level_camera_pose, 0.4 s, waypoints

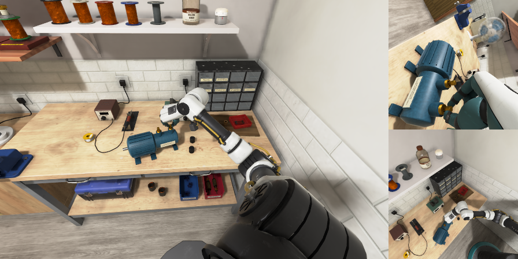R -104 502 566, -10 90 42, -99 -4 -14, 0, tips 16 34 124, 16 55 126, 6 45 63, -10 43 56, -22 42 51. Base. Head -46 42. Camera 1465, 1 68 73, 100 -2 0
R474626391490590542401496486000t500500500i500500500m500500500r500500500l500500500 B500500500 E500500

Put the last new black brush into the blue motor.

R474626391490590542401496486003t500498500i500502500l501499500
